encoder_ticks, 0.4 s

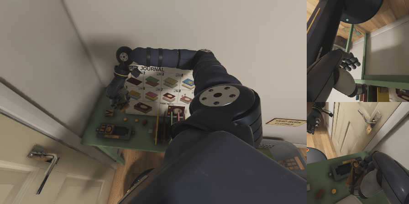R joints 54 60 -59 107 102 -74 -36, 429 -208 187, -21 -3 -98, 18 98 -7, 29, tips 14 16 124, 15 76 125, 6 45 62, -10 43 56, -22 42 51. L joints -49 12 1 108 78 -70 100, 143 88 -28, 41 -91 5, 44 25 87, 50, tips 15 -14 124, 21 -79 125, 4 -79 125, -12 -80 122, -27 -82 109. Torso joints 812. Base. Head -49 54. Camera 97 -56 664, 39 -44 -81, -75 -66 0
2668,2726,1374,3266,3208,1207,1638,29,14,16,124,15,76,125,6,45,62,-10,43,56,-22,42,51,1492,2187,2064,3278,2940,1251,3182,50,15,-14,124,21,-79,125,4,-79,125,-12,-80,122,-27,-82,109,812,0,0,2048,1491,2663

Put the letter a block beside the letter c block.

2708,2550,1316,3131,3218,1039,1460,14,15,34,121,17,58,122,6,45,62,-10,43,56,-21,41,52,1492,2187,2064,3278,2941,1251,3182,50,15,-14,125,21,-79,126,4,-78,125,-12,-80,122,-27,-82,109,812,0,0,2048,1492,2663
